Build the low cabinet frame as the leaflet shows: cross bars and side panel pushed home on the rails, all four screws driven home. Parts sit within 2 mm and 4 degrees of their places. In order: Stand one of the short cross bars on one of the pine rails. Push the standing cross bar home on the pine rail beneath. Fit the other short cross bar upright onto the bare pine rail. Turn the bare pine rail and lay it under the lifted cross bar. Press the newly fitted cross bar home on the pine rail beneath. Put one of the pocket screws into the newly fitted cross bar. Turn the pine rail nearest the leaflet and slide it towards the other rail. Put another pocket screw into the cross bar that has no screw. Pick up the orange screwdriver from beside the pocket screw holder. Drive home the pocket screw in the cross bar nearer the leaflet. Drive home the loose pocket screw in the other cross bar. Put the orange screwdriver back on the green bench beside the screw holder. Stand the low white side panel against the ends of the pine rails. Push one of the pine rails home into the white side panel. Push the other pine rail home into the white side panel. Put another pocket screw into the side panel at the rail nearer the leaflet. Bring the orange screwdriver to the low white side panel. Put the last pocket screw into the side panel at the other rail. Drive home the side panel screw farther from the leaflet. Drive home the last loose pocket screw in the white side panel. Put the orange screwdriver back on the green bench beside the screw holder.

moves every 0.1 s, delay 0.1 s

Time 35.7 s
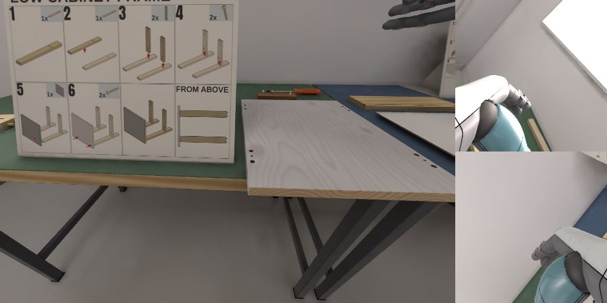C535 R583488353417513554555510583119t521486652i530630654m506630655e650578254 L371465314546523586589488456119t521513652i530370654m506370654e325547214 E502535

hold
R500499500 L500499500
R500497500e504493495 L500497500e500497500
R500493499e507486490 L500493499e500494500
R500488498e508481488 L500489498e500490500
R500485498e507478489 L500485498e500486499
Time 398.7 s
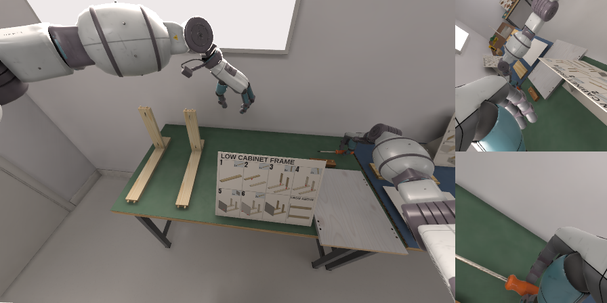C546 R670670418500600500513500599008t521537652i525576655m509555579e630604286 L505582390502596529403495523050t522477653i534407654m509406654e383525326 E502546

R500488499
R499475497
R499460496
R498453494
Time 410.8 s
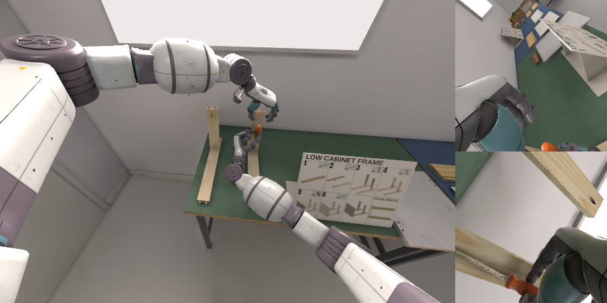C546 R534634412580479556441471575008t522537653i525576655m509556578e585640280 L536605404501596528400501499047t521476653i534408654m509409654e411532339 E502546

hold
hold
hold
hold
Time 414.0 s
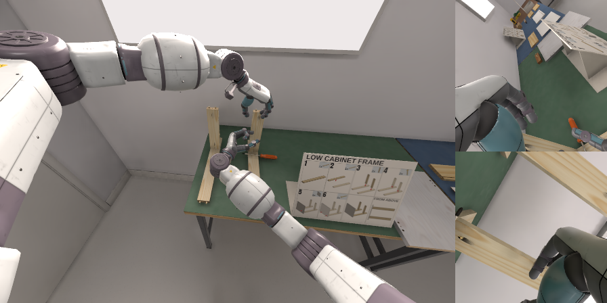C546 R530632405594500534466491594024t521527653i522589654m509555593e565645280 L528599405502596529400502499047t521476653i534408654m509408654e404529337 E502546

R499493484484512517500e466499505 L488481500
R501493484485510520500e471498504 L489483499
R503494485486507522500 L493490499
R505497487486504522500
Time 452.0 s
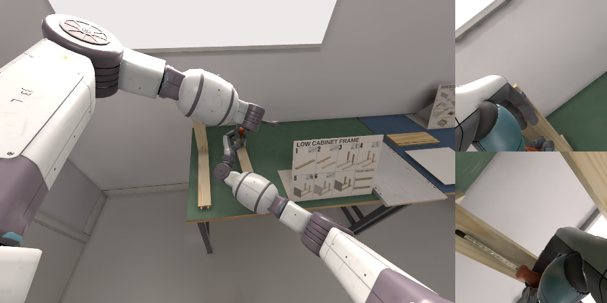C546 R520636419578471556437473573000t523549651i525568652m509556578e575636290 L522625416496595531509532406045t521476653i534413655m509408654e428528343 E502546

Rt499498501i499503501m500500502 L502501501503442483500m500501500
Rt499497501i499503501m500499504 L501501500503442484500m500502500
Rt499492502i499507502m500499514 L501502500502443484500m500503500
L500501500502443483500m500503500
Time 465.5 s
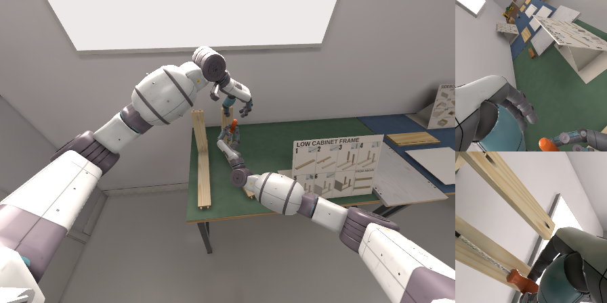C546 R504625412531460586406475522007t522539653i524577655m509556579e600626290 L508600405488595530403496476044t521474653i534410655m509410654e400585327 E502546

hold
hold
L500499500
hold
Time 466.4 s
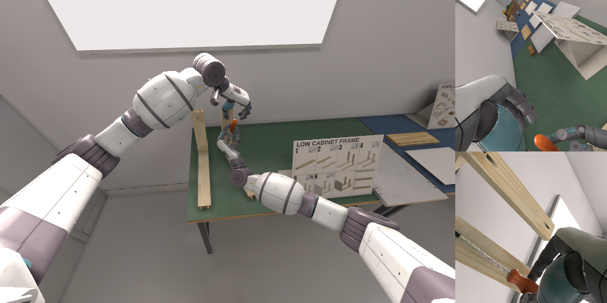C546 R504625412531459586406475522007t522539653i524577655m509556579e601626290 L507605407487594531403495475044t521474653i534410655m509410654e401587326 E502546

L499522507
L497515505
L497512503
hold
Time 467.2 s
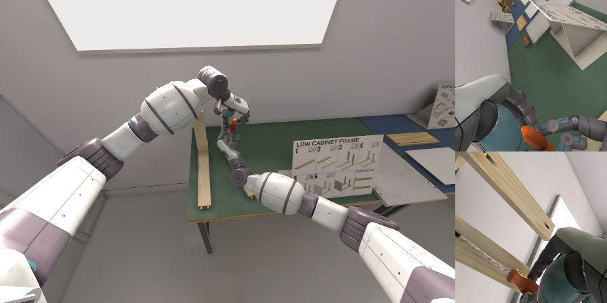C546 R504625412531459586406475522007t522539653i524577655m509556579e600626290 L506616410483594530404492473043t521473653i534411655m509410654e402590326 E502546

hold
Lt500499500i500502500m500501500
L500501501t500496500i500505500m500504500
hold
Lt500496500i500505500m500504500
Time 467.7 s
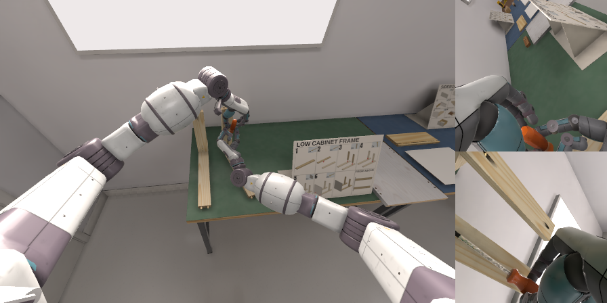C546 R504625412531459586406475522007t522539653i524577655m509556579e600626290 L506616410483594530404492474040t521472653i534413655m509411654e402590326 E502546

Lt500497500i500505500m500504500
Lt500497500i500505500m500504500
Lt500497500i500505500m500504500
Rt503521493i504476491 Lt500496500i500505500m500504500
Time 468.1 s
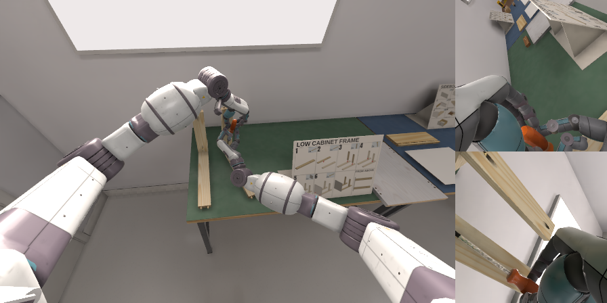C546 R504625412531459586406475522007t522539653i524577655m509556579e600626290 L506616411483594530404492474030t521468653i534419655m509417654e402590326 E502546

Lt500496500i500505500m500504500
Lt500496500i500501500m500504500
Lt500496500m500504500
Lt500496500m500504500
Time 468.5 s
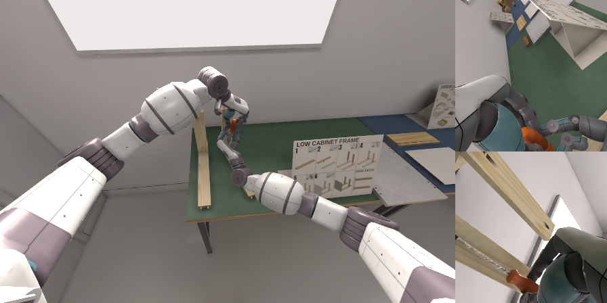C546 R504625412531459586406475522006t522539653i524577655m509556579e600626290 L506616411484594530404492474021t522464653i534423655m509421654e402590326 E502546

Lt500496500m500499500
Lt500496499i499504499m500502499
Lt501485495i499509497m500508496
Lt502476491i498514495m499514494
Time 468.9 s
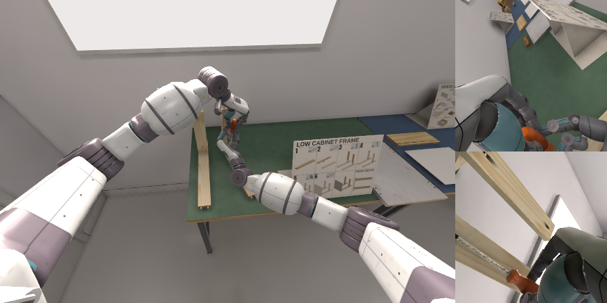C546 R504625412531459586406475522006t522539653i524577655m509556579e600626290 L506616411483594530404492474018t522461653i534423655m509422655e402590326 E502546

Lt502481494i499510497m499511496
Li498510497
hold
Lm500510496
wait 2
Rt501511497i501488496
Rt500499500i500499500
Ri500501500
hold
Rt501500500i500501500
Rt500499500
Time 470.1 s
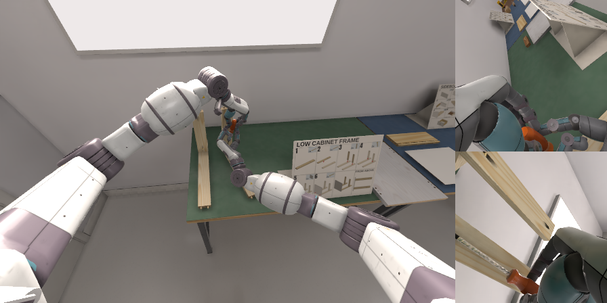C546 R504625412531459586406475522010t522537653i524580655m509556579e600626290 L506616411484594530404492474015t522459653i534424654m509423654e402590326 E502546

Rt500495500i499504500m500500501
Rt500490500i499509499m500499506
Rt500492500i499508499m500498509
Rt500496500i499504499m500498509
Ri499500500m499500507
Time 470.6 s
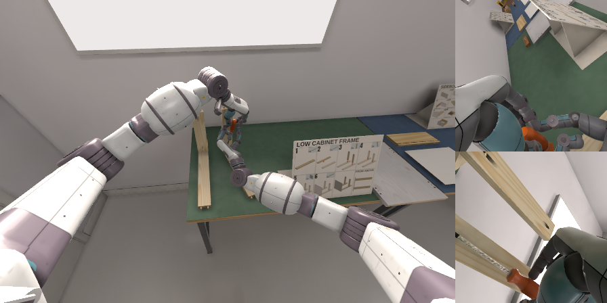C546 R504625412531459586406475522021t522529653i523587655m509554586e600626290 L506616411483594530404492474015t522459653i534424654m509423654e402590326 E502546

Rm499501505
R499502497m500500503
R497504493m500500502
R494507485
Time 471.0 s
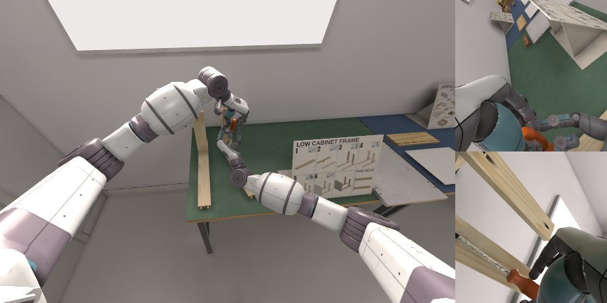C546 R504625412531459586406475522021t522529653i522587655m508554592e600626290 L506616411483594530404492474015t522459653i534424654m509423654e402590326 E502546

R492510477
R492513478498499499500t499502500i500497500
R495514487492496499500t500504500i501495500
R498512497488494499500
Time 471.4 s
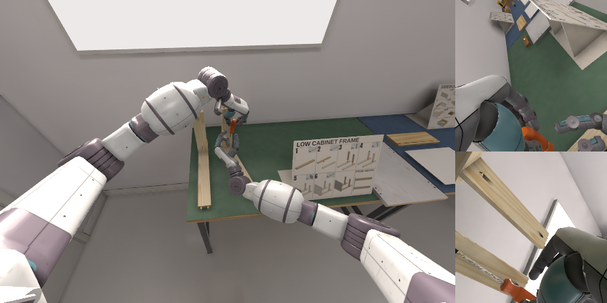C546 R501630404530461587405476522019t522530653i522586655m508554592e601629286 L506616411484594530404492474015t522459653i534424654m509423654e402590326 E502546

R500512500486494500500t500503500i501495500
R500513500486494500500t499503500i500495500
R499512500486494500500t500503500e514491500
R499510500488495499500t500503500i500498500
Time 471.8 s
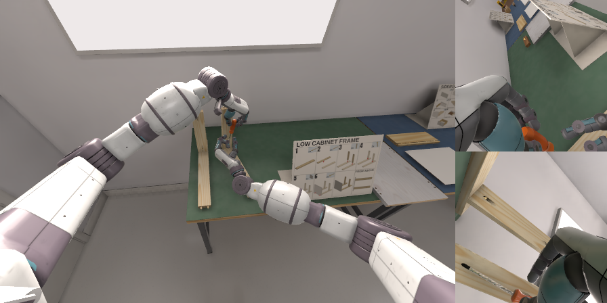C546 R500636404522478595404480518012t521534653i523580655m508554592e605628284 L506616411484594530404492474015t522459653i534424654m509423654e402590325 E502546

Rt500500501 L500499500
Rt500502500i500496499
Rt500500501i499500500
Rt500502500i500499500
Ri500502501 L500501501
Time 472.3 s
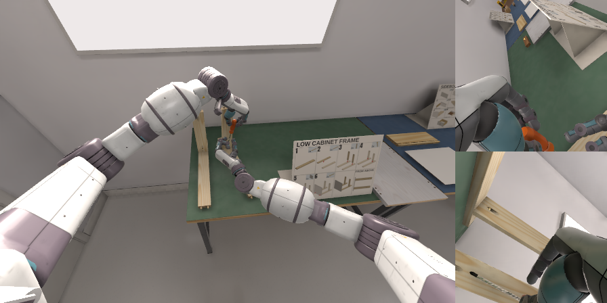C546 R499638404519486597403482516009t521536654i524577655m508554592e609625284 L506616411484594530404492474015t522459653i534424654m509423654e402590326 E502546

Ri500501500 L498508505501501499500t501482494
L496515509502502498500
L495517512
L496515511501501499500
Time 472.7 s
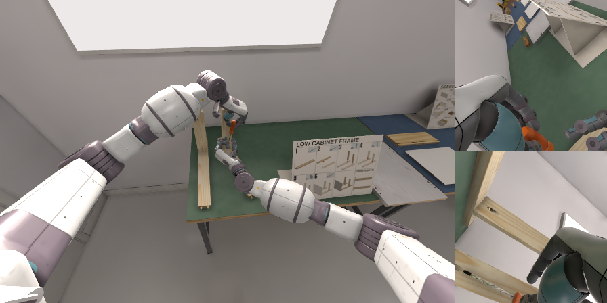C546 R499638404519486597403482516009t521537653i524578655m508554593e608625284 L505620413485594531403493475015t522459653i533424654m509423654e402591325 E502546

L497510508
L498509505
L499505502
hold
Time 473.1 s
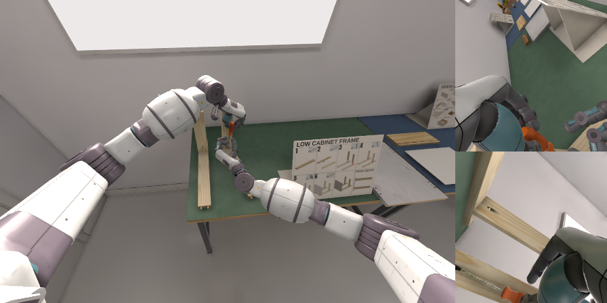C546 R499638404519486597403482516009t521537653i524578655m508554593e608625284 L505624416486594532403494476015t522459653i533425654m509423654e402593324 E502546

L499500500
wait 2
L500501501
L500503501
L500505501
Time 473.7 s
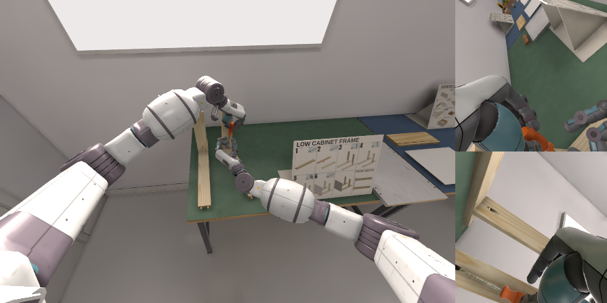C546 R499638404519486597403482516009t521537653i524578655m508554593e609625284 L504625416486594532403494476015t522459653i533425654m509423654e402593324 E502546

L500505501
L499504501
L499503501499501500500
L499504501499507502500
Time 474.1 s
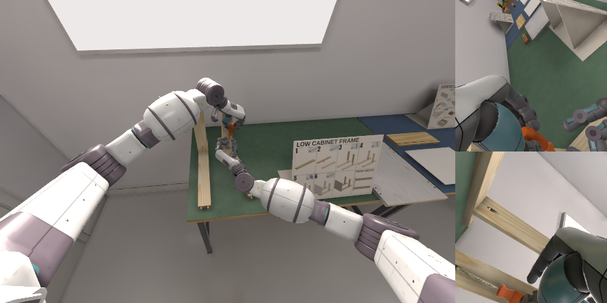C546 R499638404519486597403482516009t521537653i524578655m508554593e609625284 L504626417486594532403494476015t522459653i533425654m509423654e403594324 E502546

L500504501498516505500t501479493i499511497m500511496
L499505502496526509500t502476491i498512496m499513494
L499505503495534512500t502473490i498513496m499514494
L500504503494538513500t503473490
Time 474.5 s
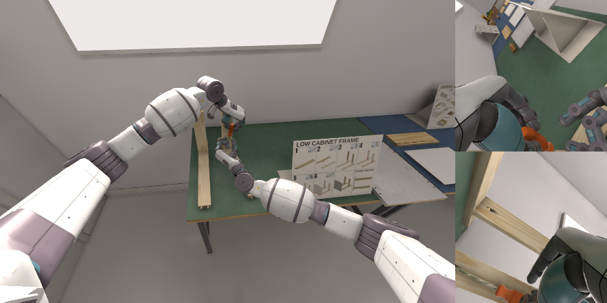C546 R499638404519486597403482516009t521537653i524578655m508554593e609625285 L504627417487594532401488495015t521459652i534425654m509423654e405591327 E502546

L500504502494539513500
L500504502494539513500
R500500501500499500500 L499504502494539513500
L499504503494539514500
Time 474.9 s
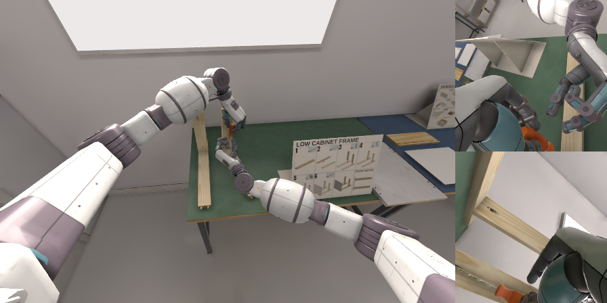C546 R499638404519486597403482517009t521537653i524578655m508554593e608625285 L504627417488594533416473547014t522459652i534425654m508424654e417582335 E502546

L500504503494539514500
L500504503494539514500
L500504502494539514500e542470512
L500504502495539514500e540468510
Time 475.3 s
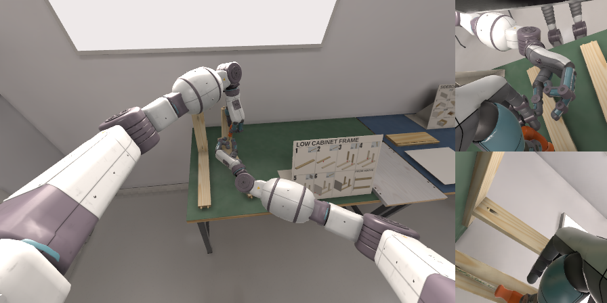C546 R499638404518486597403482516009t521537653i524578655m508554593e609625285 L504627418489594532457467584014t522459652i534424655m508424654e433572341 E502546

L500504503495539514500i497514495e538468507
L500504503495539514500e536470505
L500505502495539514500e532476503
L499505502495539514500e526483501
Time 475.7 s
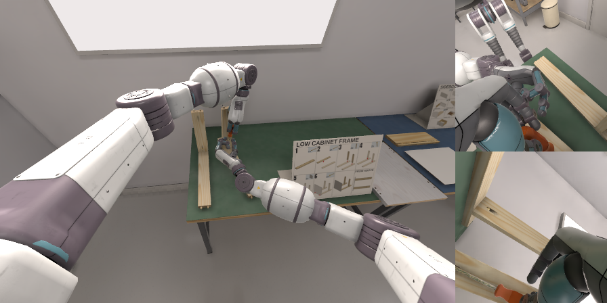C546 R499638404518486597403482516009t521537653i524578655m508554593e609625285 L504627418490594531513470595014t523458652i534424655m508424654e447559344 E502546

L499505502495539514500e521481501
L500505502494539514500t499475490i498515494e515481502
L500505502494539514500e509484501
L500505502494540513500
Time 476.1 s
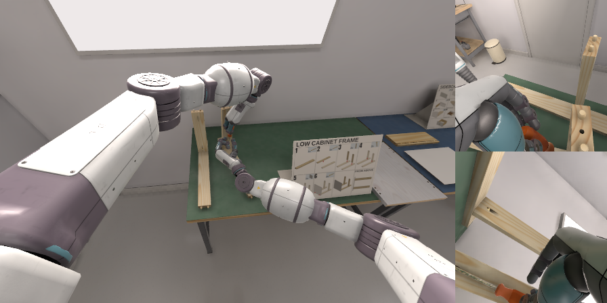C546 R499638404518486597403482516009t521537653i524578655m508554593e609625285 L504627418489595531564483575014t524458652i534424655m508424654e455551344 E502546

L499504503495540513500
L499505502495539513500
L500505501495539513500
L500505501495540513500
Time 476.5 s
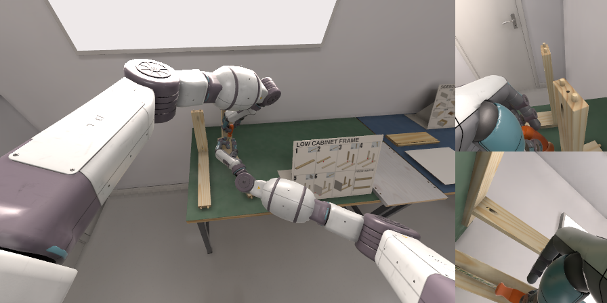C546 R499638404518486597403482516009t521537653i524578655m508554593e609625285 L504627418488595529595502532013t524458652i535424654m508424654e454544344 E502546

L499505501495540513500
L499505501495540513500e479485500
L500505501495540513500t497476491i497515495
L499505501495540512500e473486499
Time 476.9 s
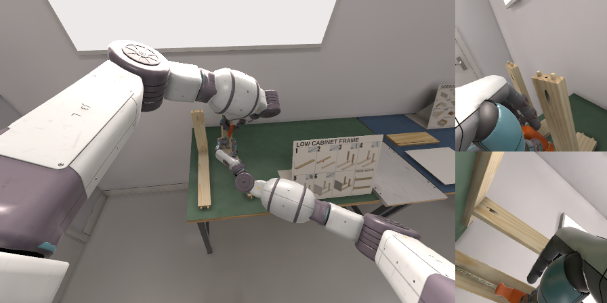C546 R499638404518486597403482516009t521537653i524578655m508554593e609625285 L505627418487595529595520478013t524458652i535424654m508424654e447536345 E502546

L499505501495540512500e467491498
L499505500494539512500e459501498
L499505500494540512500e459499496
L499505501495540512500e462490495
